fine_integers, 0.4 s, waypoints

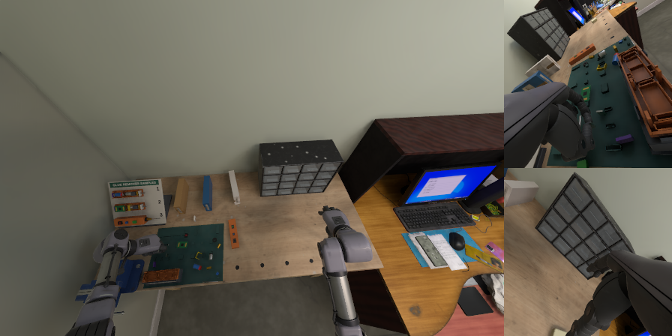R 445 -337 1108, 8 -22 -97, 100 -2 9, 96, tips 15 -12 123, 26 105 124, 5 106 125, -16 106 122, -40 102 103. L 458 421 913, 0 1 -100, -37 93 0, 0, tips 15 -39 108, 21 -52 110, 5 -44 63, -12 -42 56, -28 -39 51. Base. Camera 235 -7 1804, 61 -6 -79, -9 -100 0
44464,-33738,110765,20987,20295,-1379,9600,1507,-1213,12304,2592,10545,12443,500,10634,12531,-1610,10621,12173,-3973,10204,10317,45773,42149,91311,-5833,30848,77,0,1471,-3947,10812,2124,-5152,10986,500,-4441,6325,-1168,-4196,5623,-2756,-3930,5132,0,0,0

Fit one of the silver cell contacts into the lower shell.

44507,-33706,110751,20984,20290,-1381,9600,1499,-1201,12307,2592,10539,12445,500,10631,12533,-1610,10615,12175,-3972,10200,10320,39503,43049,96735,-3796,31242,-455,0,1874,-5934,9569,1928,-3274,9535,500,-4463,6317,-1146,-4131,5658,-2735,-3946,5105,1,5,1
